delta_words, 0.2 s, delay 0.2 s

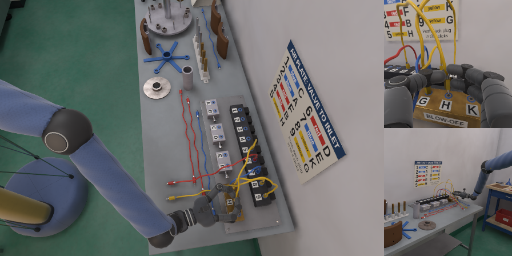R 159 942 197, 93 3 36, 35 9 -93, 3, tips 0 -15 159, 15 6 161, -15 15 161. Base. Camera 1041, -1 88 47, 100 1 0

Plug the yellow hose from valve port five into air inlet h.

R right 3 down 8 away 2 tipnear 1 close 3t500504498i500496498m500497499 B500500500
